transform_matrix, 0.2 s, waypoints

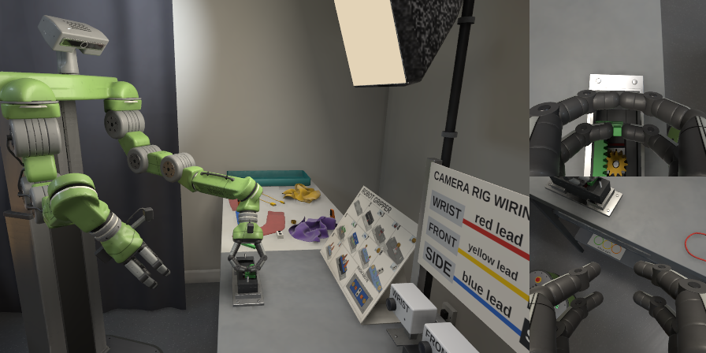R 543 -347 190, 37 44 -82, 77 -64 0, 34, tips 18 -25 147, 18 25 147, -18 25 147, -18 -25 147. L 685 -92 72, 16 -50 -85, -93 -36 3, 0, tips 18 8 130, 18 -5 130, -18 -11 131, -18 11 131. Base. Camera 972 -977 604, -25 94 -25, 96 26 2
right matrix: 0.526 0.768 0.365 0.543 0.626 -0.640 0.445 -0.347 0.575 -0.005 -0.818 0.190; gripper: 0.034; thumb: 0.018 -0.025 0.147; index: 0.018 0.025 0.147; middle: -0.018 0.025 0.147; ring: -0.018 -0.025 0.147
left matrix: 0.325 -0.932 0.163 0.685 -0.788 -0.362 -0.497 -0.092 0.522 0.033 -0.852 0.072; gripper: 0.000; thumb: 0.018 0.008 0.130; index: 0.018 -0.005 0.130; middle: -0.018 -0.011 0.131; ring: -0.018 0.011 0.131
base: 0.000 0.000 0.000

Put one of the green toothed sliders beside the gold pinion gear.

right matrix: 0.526 0.768 0.365 0.544 0.627 -0.640 0.444 -0.347 0.575 -0.004 -0.818 0.190
left matrix: 0.324 -0.932 0.164 0.685 -0.789 -0.362 -0.497 -0.092 0.522 0.031 -0.852 0.064; thumb: 0.018 0.007 0.129; index: 0.018 -0.004 0.129; middle: -0.018 -0.007 0.129; ring: -0.018 0.007 0.129
